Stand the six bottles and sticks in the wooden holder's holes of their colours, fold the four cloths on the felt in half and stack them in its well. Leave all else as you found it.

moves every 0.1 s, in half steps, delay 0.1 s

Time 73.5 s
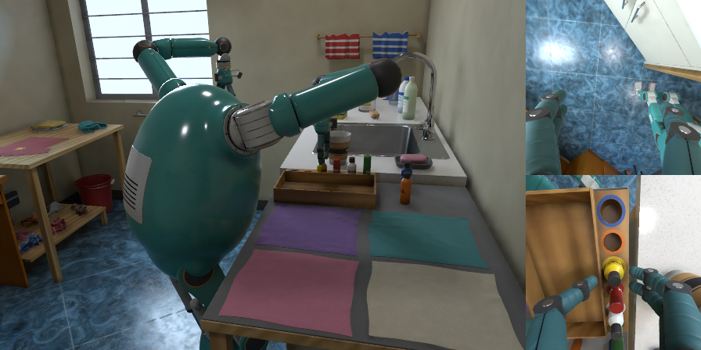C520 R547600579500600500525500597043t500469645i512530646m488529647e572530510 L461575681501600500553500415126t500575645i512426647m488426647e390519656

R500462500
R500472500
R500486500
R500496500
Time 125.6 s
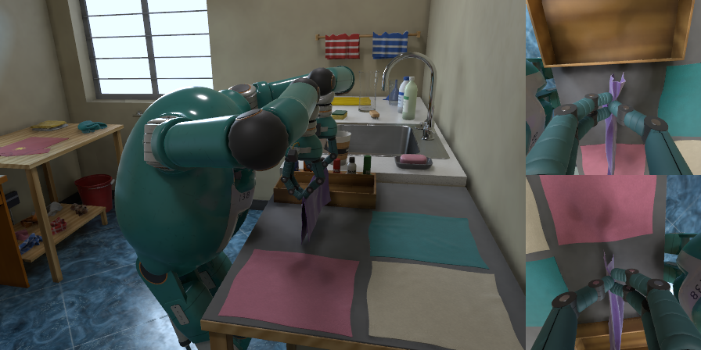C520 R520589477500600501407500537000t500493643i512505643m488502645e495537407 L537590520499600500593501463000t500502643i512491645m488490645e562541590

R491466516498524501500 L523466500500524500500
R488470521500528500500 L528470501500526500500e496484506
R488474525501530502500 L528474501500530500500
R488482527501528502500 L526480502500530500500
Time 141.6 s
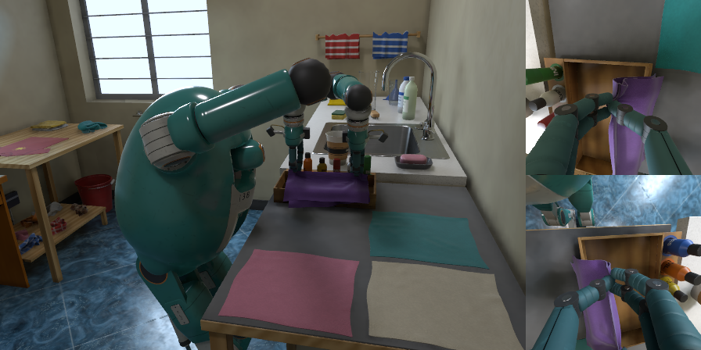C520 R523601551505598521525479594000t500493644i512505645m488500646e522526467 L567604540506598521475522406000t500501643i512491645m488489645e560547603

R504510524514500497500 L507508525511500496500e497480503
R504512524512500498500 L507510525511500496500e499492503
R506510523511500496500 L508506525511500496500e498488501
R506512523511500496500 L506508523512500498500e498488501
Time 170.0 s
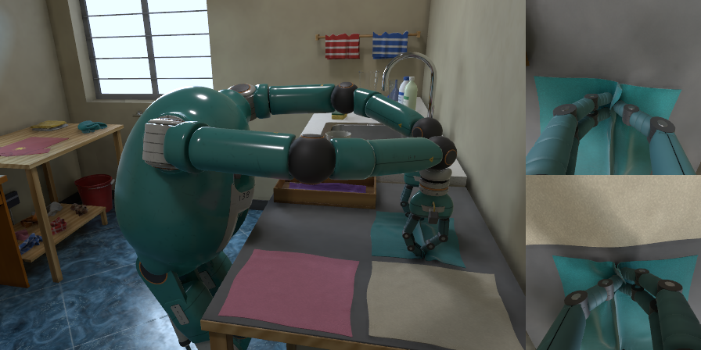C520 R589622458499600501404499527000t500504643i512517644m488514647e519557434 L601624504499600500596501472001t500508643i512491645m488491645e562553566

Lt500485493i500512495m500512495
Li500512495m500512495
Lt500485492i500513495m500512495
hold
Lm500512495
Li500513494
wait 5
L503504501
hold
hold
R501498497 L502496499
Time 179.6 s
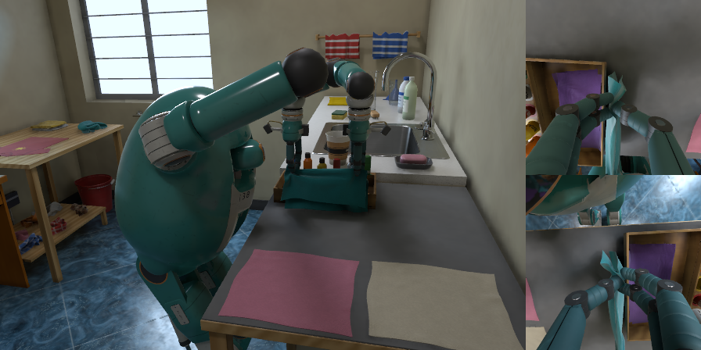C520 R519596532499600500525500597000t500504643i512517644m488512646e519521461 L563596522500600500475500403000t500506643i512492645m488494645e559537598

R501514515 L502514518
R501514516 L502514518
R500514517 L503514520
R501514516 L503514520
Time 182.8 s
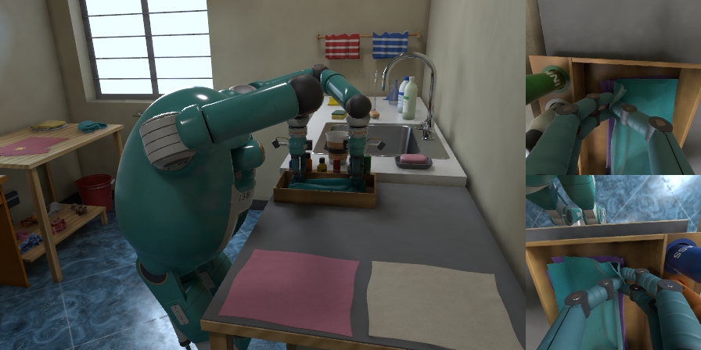C520 R525616563500600500526500597000t500504643i512517644m488512646e522537492 L570616554500600500475500403000t500506643i512492645m488494645e549544625

R502500506
hold
hold
hold
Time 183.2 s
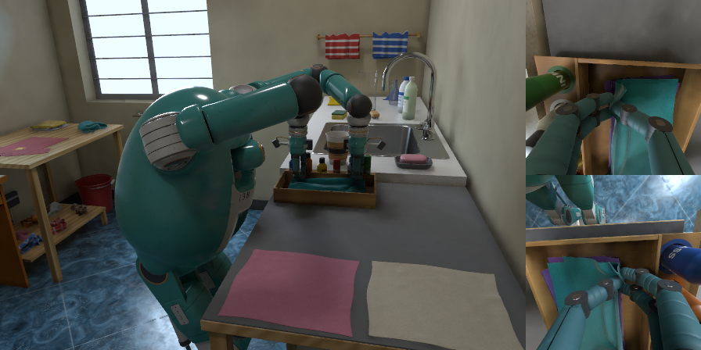C520 R526616564500600500525500597000t500504643i512517644m488512646e521537493 L570616555500600500475500403000t500506643i512492645m488494645e549544625

R501498504508500497500t500512492m500484493 L500498500508500497500t500487493i500511495m500510495
R501498508516500497500t500499498i500496500m500492497 L500496500515500495500t500496498i500504498m500502499
R501496510520500495500t500484502i500498502m500501499e505492473 L500496500519500494500t500507502i500495501m500494501
R503494509521500495500t500480503i500499502m500505500 L503496501521500495500t500511502i500492501m500491501
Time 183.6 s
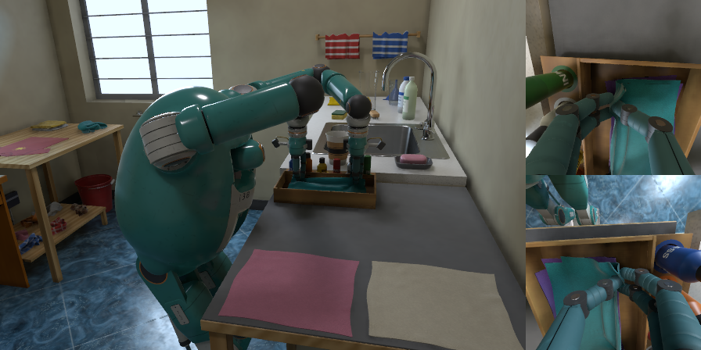C520 R526615566503599510525490596000t500500642i512515645m488511646e522536489 L570615555503600509475509404000t500507643i512492645m488492645e551544621

R503494509525500493500t500480503m500506500 L502494506525500493500t500512503i500491502m500490502e520488459
R503494508530502494500t500489502 L503492508529500492500t500507501i500494501m500494501
R502490506529500492500t500497500 L502488506529500492500t500502500i500498500
R502490506525500493500 L502488506527500493500
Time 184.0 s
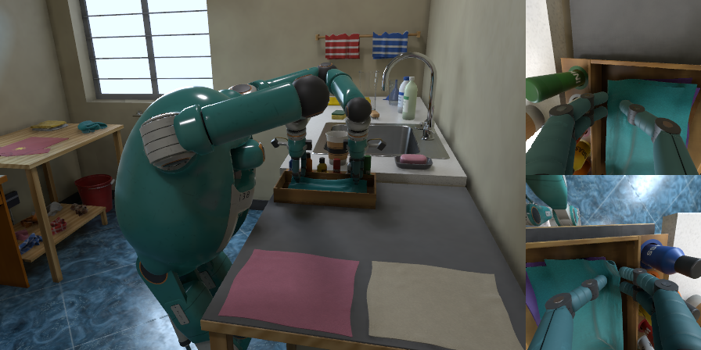C520 R527613568508595530524469592017t500482646i512516646m488516646e524536480 L571614557508595529476530408017t500518645i512484647m488484647e556542612

R502484506516500497500 L502484506515500495500
R501480504504500499500t500501500 L501480504504500499500m500501500
R501474502490500501500m500499500 L499474503492500503500
R499468498480500505500 L497470499483500506500
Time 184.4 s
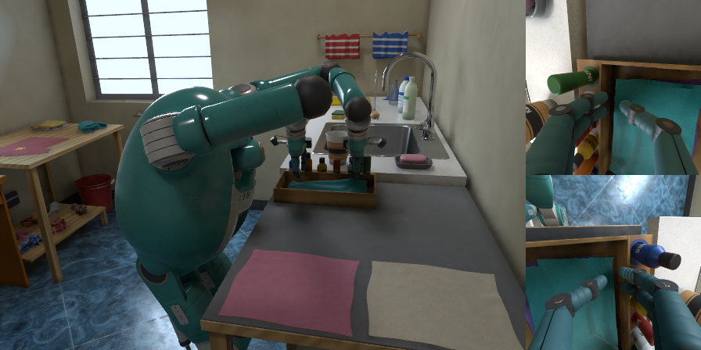C520 R527609569509594534524465591016t500483645i512516646m488516646e524534478 L571609558509594534476535409016t500517645i512484646m488484647e556540611

R498466494475500507500 L497466492475500507500
R497466491471500508500e485472541 L496466489469500509500
R495468487469500509500e483474544 L495468487467500509500
R497470484469500509500e484480539 L495472487471500508500
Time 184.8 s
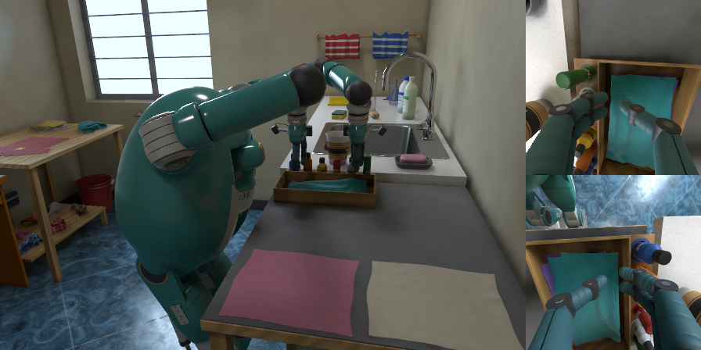C520 R526602567504599513525486596015t500483645i512516646m488516646e521529486 L570602555504599512475513404016t500517645i512484646m488484647e550537620

R497480486477500506500e488486532 L495480487477500508500
R497488491484500503500 L498488488485500505500
R498496494492500503500 L500496494492500503500
hold
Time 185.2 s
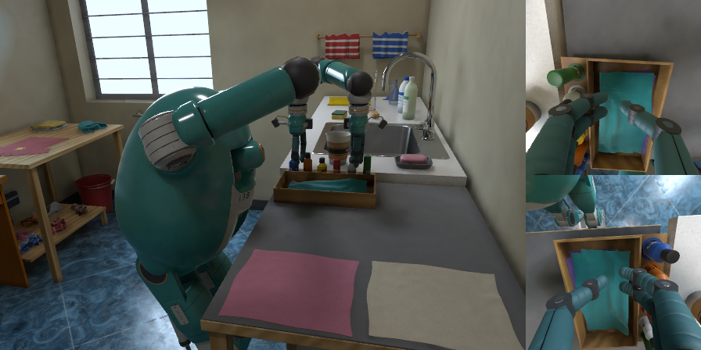C520 R525598564500600501526499597015t500483645i512516646m488516646e519527491 L570598553500600500474500403016t500517645i512484646m488484647e548537624

hold
L500500500
R501500497t500495500i500505500m500505500 L499500498t500505500i500495500m500495500
R500498487500496500500t500487500i500513500m500513500 L499498492500498500500t500513500i500487500m500486500
R498496475500494500500t500484500i500517500m500517500 L500496487500494500500t500516500i500483500m500483500
R495494468500492500500 L500496481500492500500i500487500
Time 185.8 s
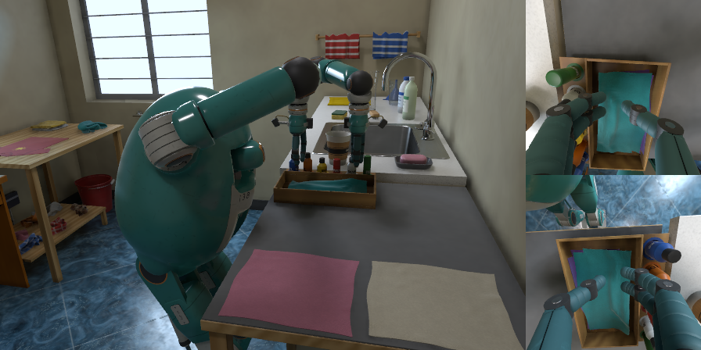C520 R525598562500600501524500597030t500475645i512523646m488523646e520526488 L569598552500600500476500403031t500525645i512477646m488477647e549537623

R496494463500490500500 L499496477500490500500
R496494459500488500500 L499494477500488500500
R496494457498488501500t500499500 L499492477500488500500
R495492453498486501500e501488453 L499492473500486500500
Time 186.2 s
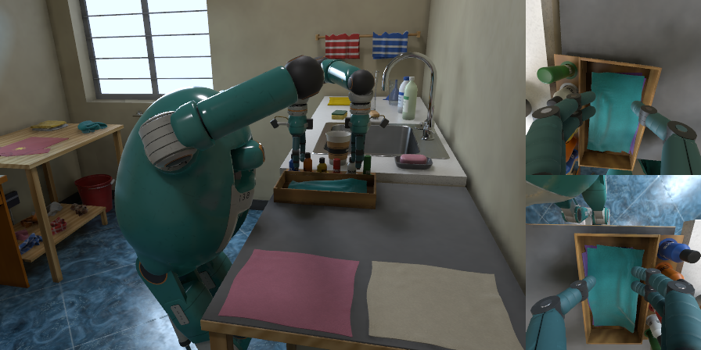C520 R524597554500600501516499599049t500466645i512533646m488533646e521525479 L569597547500600500484500401050t500534645i512467646m488467647e551537619

R494492447500486500500 L498494471499486498500
R493494443500484500500 L497494472499484498500
R493496441500482500500 L494496470500482500500
R494496439500480500500 L494498470500480500500
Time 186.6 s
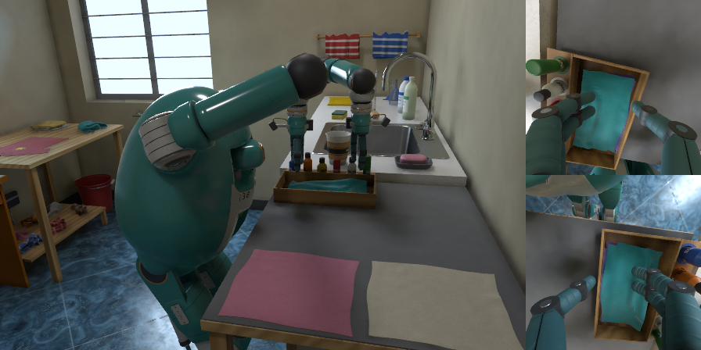C520 R523596542500600500504500600050t500466645i512533646m488533646e521524467 L569595541500600500496500400050t500534645i512467646m488467647e554536613

R493498437498478501500 L493500468500478500500
R494500432498478501500e492500433 L491500469500478500500
R495500430501476502500e487500432 L490498472500476500500
R494500428501472502500 L488500472500472500500e506490475
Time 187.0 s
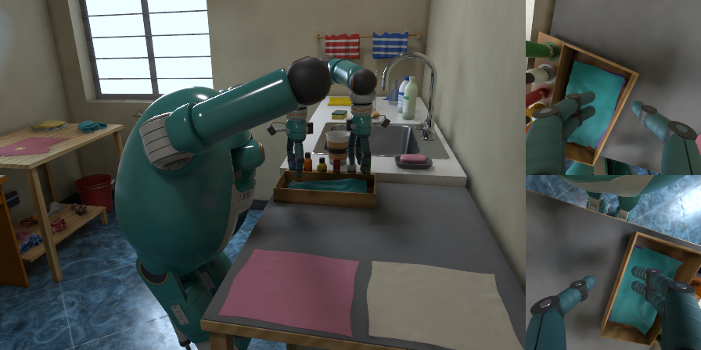C520 R522595527500600500488500599050t500466645i512533646m488533646e519524452 L567595534500600500512500401050t500534645i512467646m488467647e556536607

R496500427500470500500 L486500471500470500500
R498500427500470500500 L484498472499470498500
R497502425498470501500 L482502472498470501500
R499500422498468501500 L481500470498470501500
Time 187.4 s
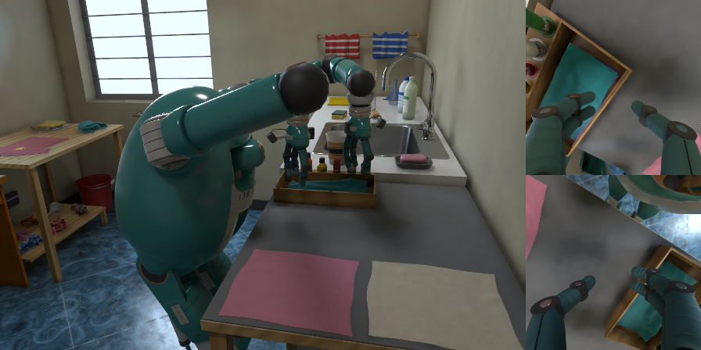C520 R521595511500600501466499594050t500466645i512533646m488533646e514527435 L564595528500600500534500406050t500534645i512467646m488467647e558534601

R499500424500468500500 L478500467500468500500
R499500422500470500500 L474500467500468500500
R499500422500470500500 L471500465500470500500
R497500425500470500500e448506435 L470500462500472500500
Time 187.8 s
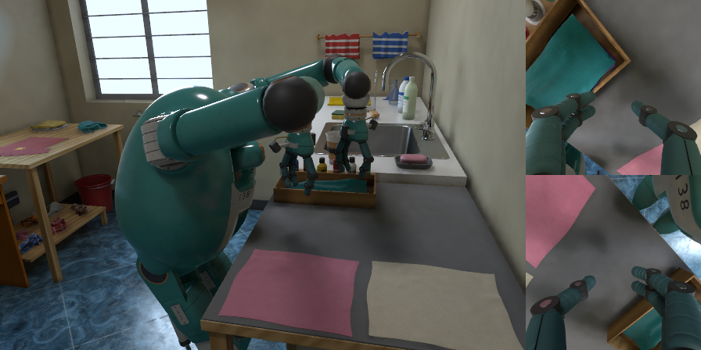C520 R520595494500600500444500583050t500466645i512533646m488533646e505530419 L558595520500600500556500417050t500534645i512467646m488467647e559533594

R497500425500472500500 L469500458500472500500e504488456
R496500425500474500500 L466502457500474500500e501484453
R493500424500474500500 L465500453499474498500e500488451
R492504427500476500500 L463504454499474498500
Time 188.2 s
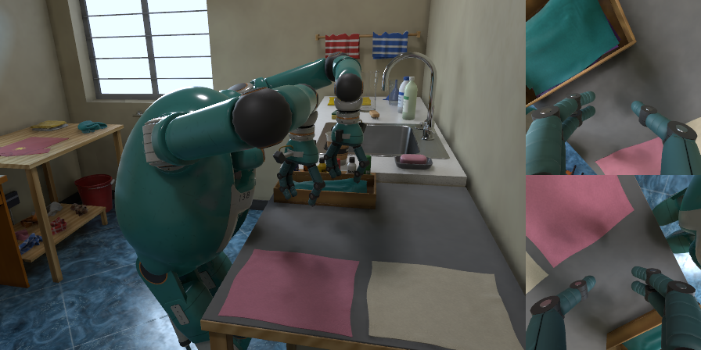C520 R519595477500600501428499570050t500466645i512533646m488533646e492532406 L551595511500600500572500430050t500534645i512467646m488467647e560531583

R490506427499476498500 L460506452500476500500
R490506427499476498500 L460506450498478501500
R490506429500478500500 L460504450498478501500
R489506432498478501500 L460506450500478500500
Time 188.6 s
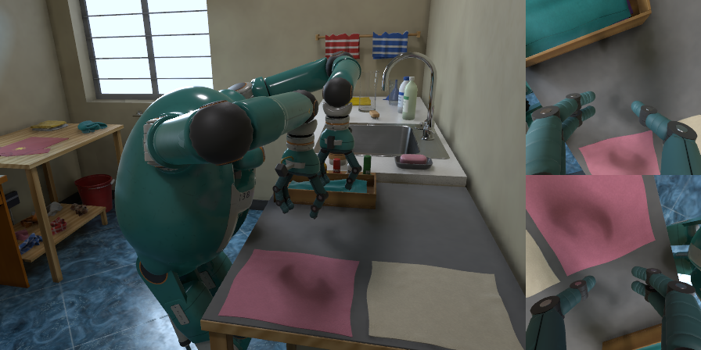C520 R517597461500600501417500556050t500466645i512533646m488533646e476535396 L542597500500600500583500445050t500534645i512467646m488467647e559530571

R487506432498480501500 L459508449500480500500
R486508435500482500500 L463508447500484500500
R486508439500486500500 L465506448498486501500
R486508441499488498500 L465508448498488501500
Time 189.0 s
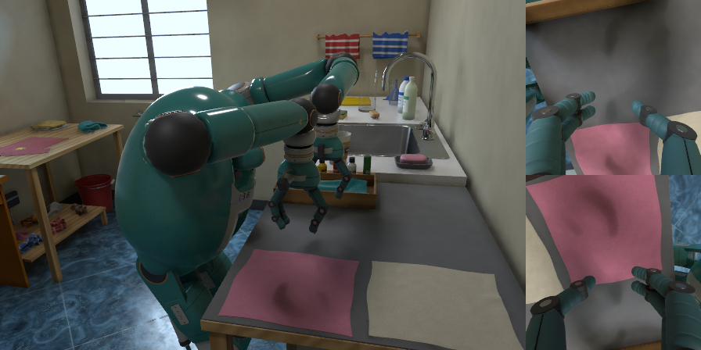C520 R514598446500600500410500543050t500466645i512533646m488533646e462536391 L534598489500600500590500457050t500534645i512467646m488467647e556530558

R486508441499488498500 L468508450499490498500
R485510444500490500500 L470510451499490498500
R486510446500492500500 L472510450498490501500
R486510448500492500500 L475512452498492501500
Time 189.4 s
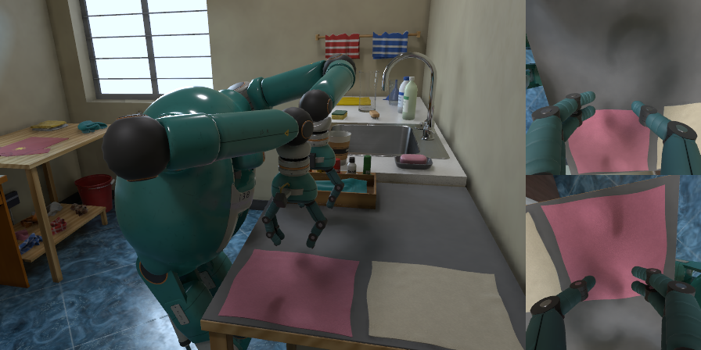C520 R510600433500600500406500535050t500466645i512533646m488533646e449536390 L527600477500600500594500465050t500534645i512467646m488467647e552531545

R486512452500494500500 L476512455500494500500
R486514454500494500500 L477512457500494500500
R487512456 L477512459
R486512460497496499500 L481512462499496498500
